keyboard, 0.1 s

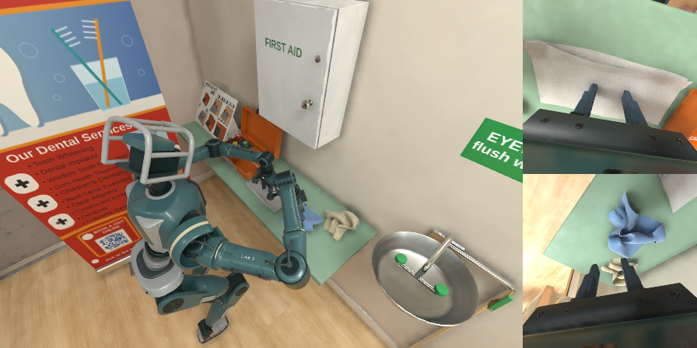R 131 786 597, 34 94 4, -11 0 99, 39. L -4 916 845, 0 100 0, -60 0 80, 45. Base. Camera 935, -3 69 73, 100 4 0

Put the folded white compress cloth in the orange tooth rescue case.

L> f1
